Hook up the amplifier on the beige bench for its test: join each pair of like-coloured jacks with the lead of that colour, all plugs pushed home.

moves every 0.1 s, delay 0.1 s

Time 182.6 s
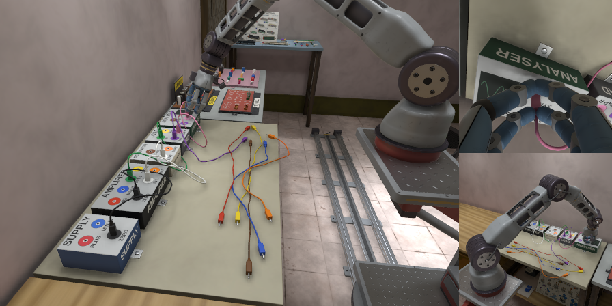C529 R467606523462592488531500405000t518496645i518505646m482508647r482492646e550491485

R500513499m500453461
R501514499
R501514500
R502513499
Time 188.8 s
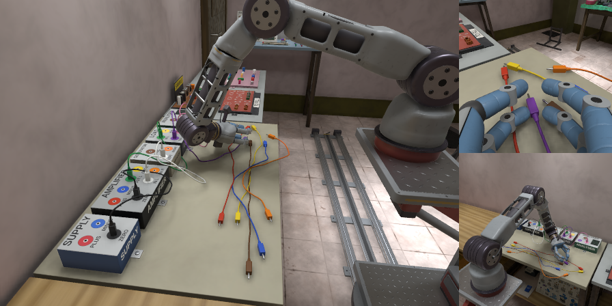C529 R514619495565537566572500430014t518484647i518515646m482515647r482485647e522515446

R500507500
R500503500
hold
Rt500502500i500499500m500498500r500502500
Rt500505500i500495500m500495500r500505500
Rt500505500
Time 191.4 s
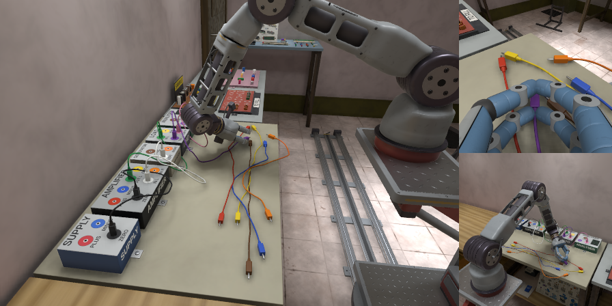C529 R515618496560552561571500430000t518497645i518506646m482507646r482491647e526505448

R499476498498501503500
R496468499496502506500
R491462500494504510500
R486461501493505513500
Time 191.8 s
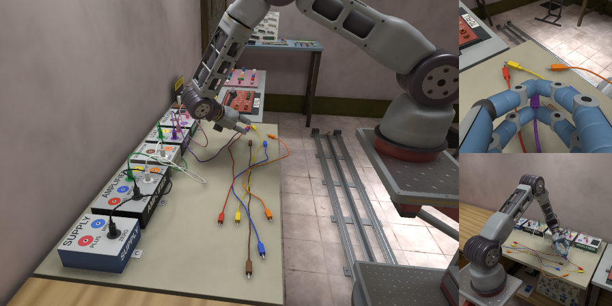C529 R513607495557560557570502428000t518497645i518506646m482507646r482491647e532493448

R483463504492506515500
R481469505491506516500
R478475506490505517500
R478478506491506517500
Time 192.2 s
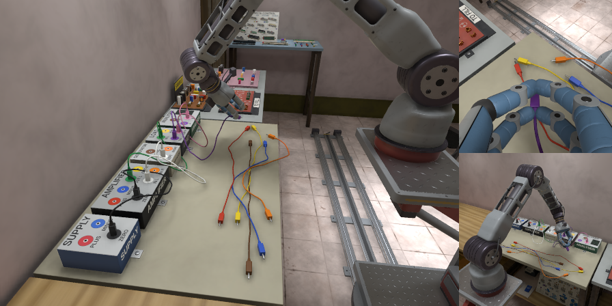C529 R505594496545577544562508422000t518497645i518506646m482507646r482491647e542480451

R478482507491506517500
R478485507491506516500
R477488507491506516500
R477491507491506517500
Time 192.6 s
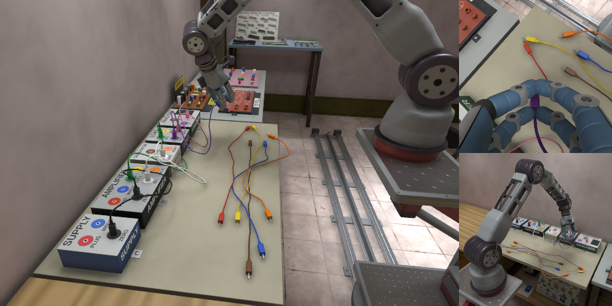C529 R495588499529591530553511416000t518497645i518506646m482507646r482491647e548474455

R478494507490505517500
R479495507490505517500
R478497508491506517500
R478499508491506517500
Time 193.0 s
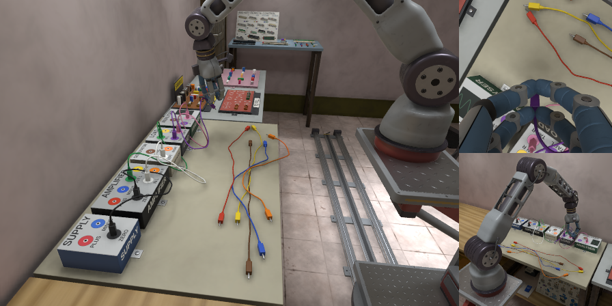C529 R486586501508598516544511411000t518497645i518506646m482507646r482491647e552472460

R478501508491506516500
R479502507491506516500
R478504507490506517500
R479506507490506517500
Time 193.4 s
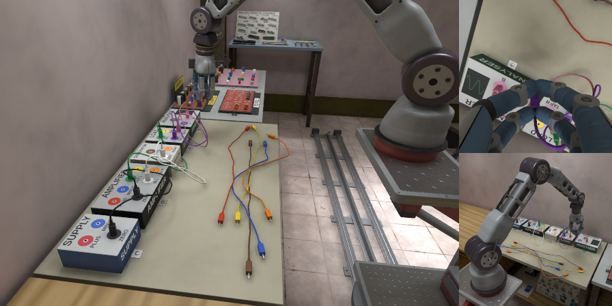C529 R476587504486599503534508406000t518497645i518506646m482507646r482491647e554472465

R479508508491506517500
R480509508491505516500
R482509508492505515500
R484509507493504513500
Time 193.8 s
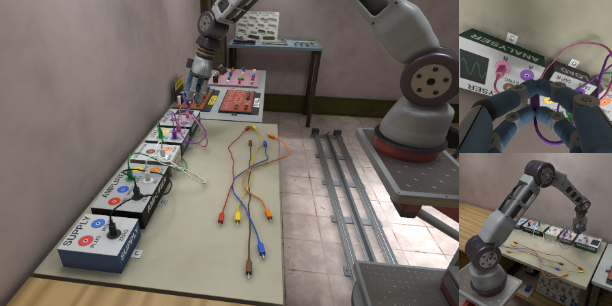C529 R467590507465593493525502403000t518497645i518506646m482507646r482491647e554476471

R487508507496503509500
R489507507497502505500
R493504504
hold
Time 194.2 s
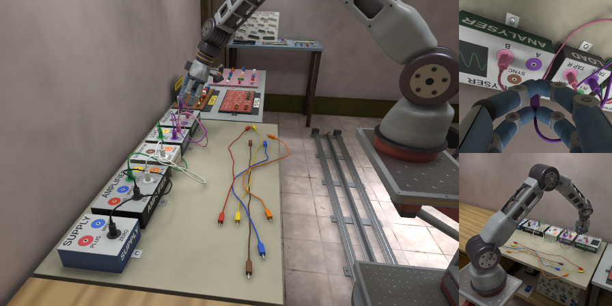C529 R462593509457590490522500403000t518497645i518506646m482507646r482491647e553479475

R499500500500500501500
hold
hold
R504505500
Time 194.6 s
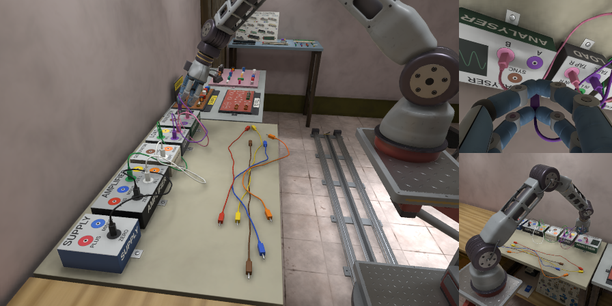C529 R462593509456589490522500403000t518497645i518506646m482507646r482491647e553479475

R506509501
R507514501
R506515501
R505515501
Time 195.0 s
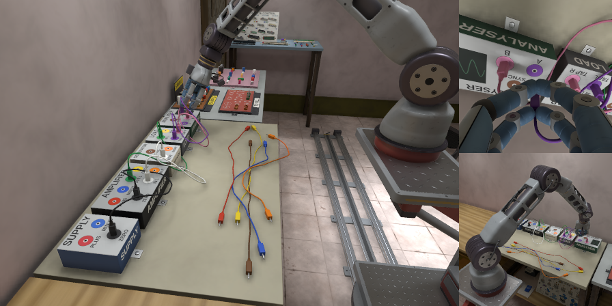C529 R465598510456589490522500403000t518497645i518506646m482507646r482491647e552481476

R503513501
R502511500
R501508500
R500507500
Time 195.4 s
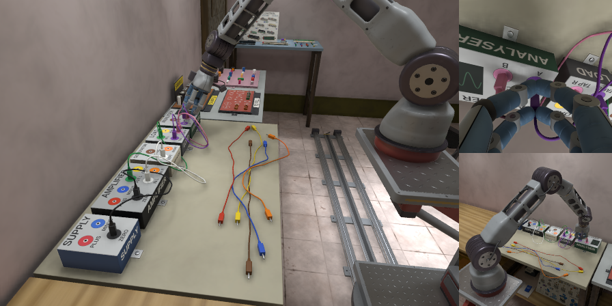C529 R465602510456589490522500403000t518497645i518506646m482507646r482491647e551483477

R500507500
R500507500
R500507500
hold
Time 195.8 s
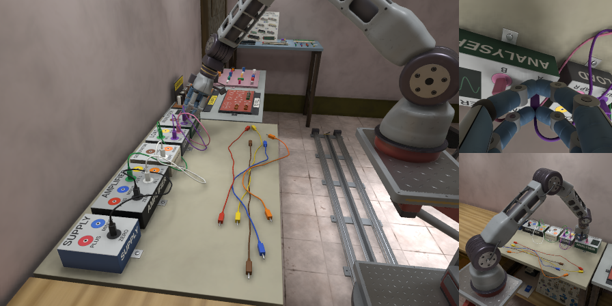C529 R465604510456589490522500403000t518497645i518506646m482507646r482491647e550484478

hold
hold
hold
R500505500
R500508499500500499500
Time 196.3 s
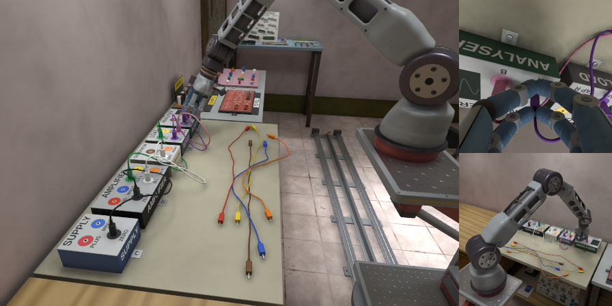C529 R465605510456589490522500403000t518497645i518506646m482507646r482491647e550484478

R499510499
R499512499
R499514499
R500515499
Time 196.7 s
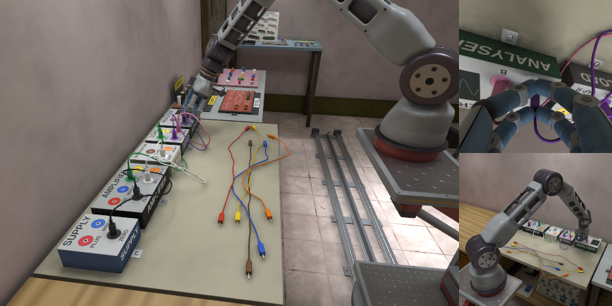C529 R465605510455589490522500403000t518497645i518506646m482507646r482491647e550485478

R500516498
R500513499500501498500
hold
R501513500500500497500
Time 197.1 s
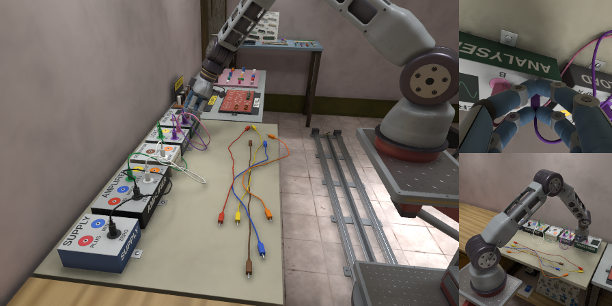C529 R465606510455589490522500402000t518497645i518506646m482507646r482492647e549485478

R501513499
R501513498
R499513498
R498512498
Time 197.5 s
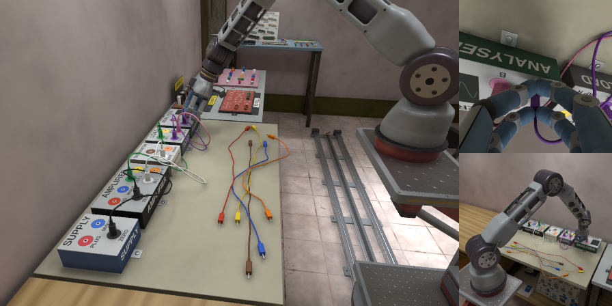C529 R465606510455589490522500402000t518497645i518506646m482507646r482492647e549485478

R498509499
R499505500500500498500
R500504500
hold
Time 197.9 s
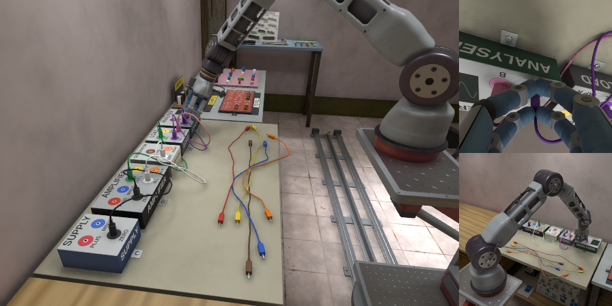C529 R465606510456589490522500403000t518497645i518506646m482507646r482492647e549485478

hold
R500503499t500528480i500460468m500458466r500543466
R500502499t500512491i500478485m500475484r500525484
R500501500t500493499i500502498m500501497r500501497
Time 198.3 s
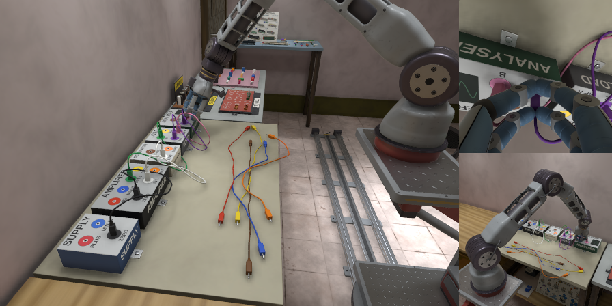C529 R465606510456589490522500402000t518496645i518505645m482507646r482491647e549485478

R500501500499500500500t500486501i500513501m500511500r500491500
R500499500t500488502m500512501r500489501
R500496500m500511501r500489501
R501490500m500504501r500491501
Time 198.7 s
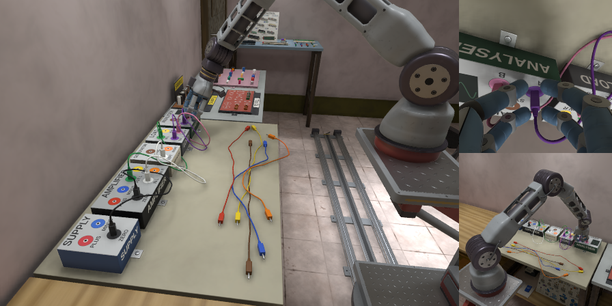C529 R465606510456589490522500403018t518483646i518517646m482518646r482484646e550485478

R502484501501500500500
R504480502504497498500m500499500r500495500
R506481502508494495500r500498500
R508484501511492493500r500502500
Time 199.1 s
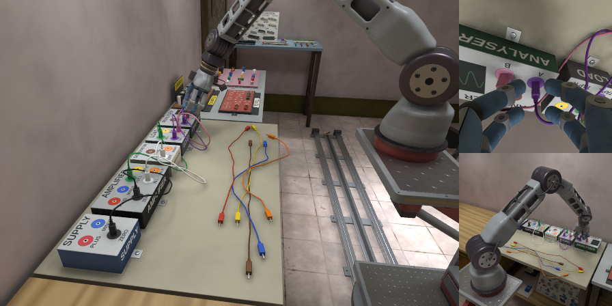C529 R467599510459591493526504404020t518482647i518518646m482519647r482478646e552480475

R510485501513491492500r500504500
R511487501514489492500r500504500
R511487502515489492500t500502500i500499500m500499500r500501500
R512490502515489491500i500498500m500497500r500503500
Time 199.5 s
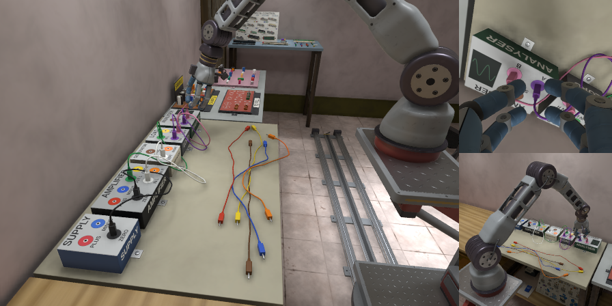C529 R471593511469595506541519411020t518482647i518518646m482518646r482481646e554475470

R513492500515489491500t500504499i500495499m500495499r500505499
R515494500515489491500t500511495i500485494m500484494r500516494
R515494500515489492500t500501500i500500501m500499500r500501500
R516495501515490491500t500497502i500503502m500503502
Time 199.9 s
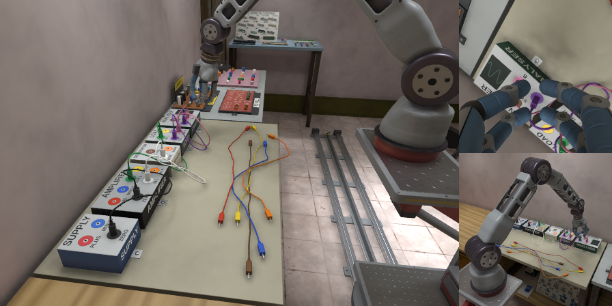C529 R477590512479595522557530423002t518490644i518509643m482508643r482491643e556471464

R517496500515490491500t500494503
R517497499515489491500
R518499499515489491500
R518500499515489491500m500501500
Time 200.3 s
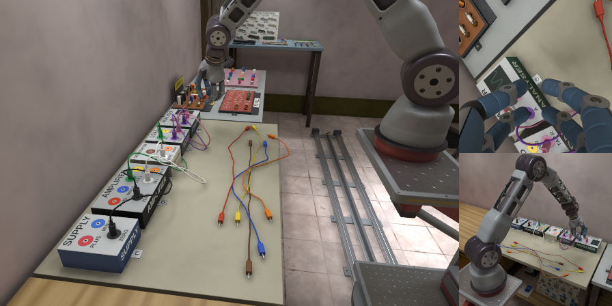C529 R484589512485591539571537440015t518484647i518515647m482515647r482484646e557468459

R520501499515489492500
R521502499515489492500
R521503499516489491500
R521504498516490491500
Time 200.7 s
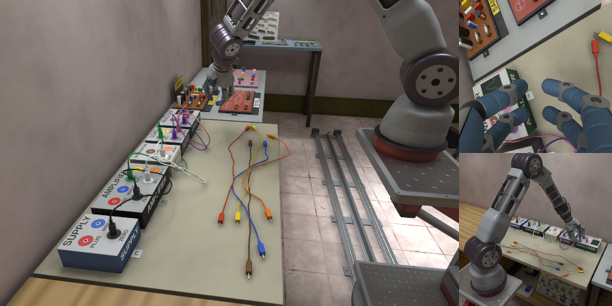C529 R493589512488582555583538460015t518484647i518515647m482516647r482484646e557466455

R522505497515489491500
R524506498515489491500
R525507498515489491500
R526509497515489492500
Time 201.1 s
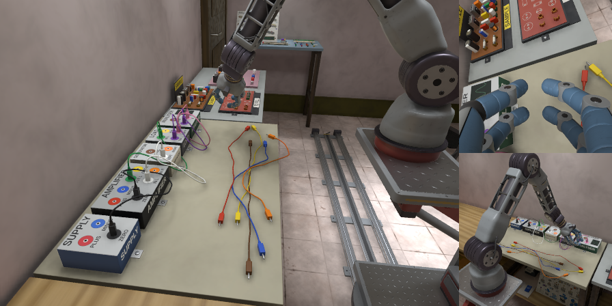C529 R503592512488571570592534481015t518484647i518515647m482516647r482484646e556466452

R527510496515489492500
R528512496515490491500
R529513496515490491500
R531515496515489492500
